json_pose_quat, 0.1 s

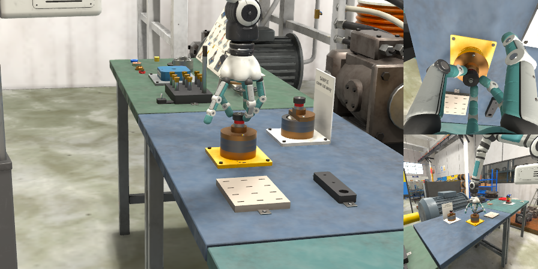R 529 -30 115, 0 0 -100, 54 -84 0, 34, tips 0 -25 144, 89 -29 145, 19 15 144, -8 24 145, -96 -31 142. Base. Camera -222 -1446 542, 40 87 -29, 91 -41 2
{"arm": {"position": [0.529, -0.030, 0.115], "rotation": [0.001, 0.959, 0.284, 0.000], "gripper": 0.034, "thumb": [0.000, -0.025, 0.144], "index": [0.089, -0.029, 0.145], "middle": [0.019, 0.015, 0.144], "ring": [-0.008, 0.024, 0.145], "little": [-0.096, -0.031, 0.142]}, "base": [0.000, 0.000, 0.000]}

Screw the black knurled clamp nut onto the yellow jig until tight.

{"arm": {"gripper": 0.039, "thumb": [0.000, -0.027, 0.144], "index": [0.091, -0.029, 0.144], "middle": [0.020, 0.018, 0.144], "ring": [-0.010, 0.026, 0.145], "little": [-0.097, -0.031, 0.142]}}
